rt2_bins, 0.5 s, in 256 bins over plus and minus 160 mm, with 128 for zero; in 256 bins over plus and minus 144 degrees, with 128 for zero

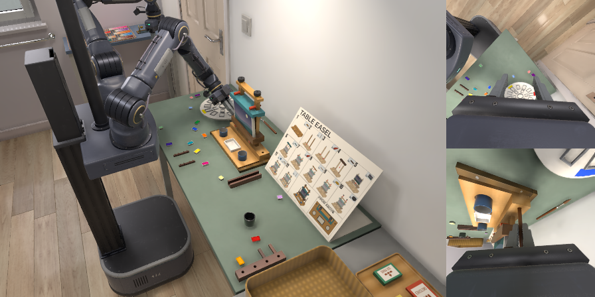R 539 -73 102, 35 -62 -70, 87 50 0, 8. L 333 335 330, 1 0 -100, 71 70 0, 54. Base. Camera -22 -1257 911, 31 73 -62, 91 -41 -4

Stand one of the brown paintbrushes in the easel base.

0 128 128 119 128 128 128 255 128 128 128 128 128 128 130 128 128 128
